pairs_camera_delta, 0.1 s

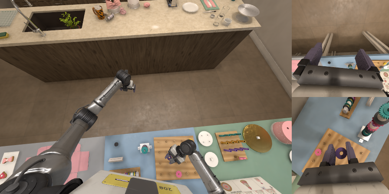R 159 417 688, -54 69 48, -66 -70 27, 31. L -142 -64 808, 0 36 93, 99 14 -5, 94. Base. Camera 1002, 0 -36 -93

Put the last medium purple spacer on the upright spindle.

R: position x=-47 y=-20 z=-19 rotation rx=+0.8 ry=+0.8 rz=-0.3 grip=-4 | L: position x=+0 y=+0 z=+0 | base forward=+0 left=+0 turn_left=+0.0
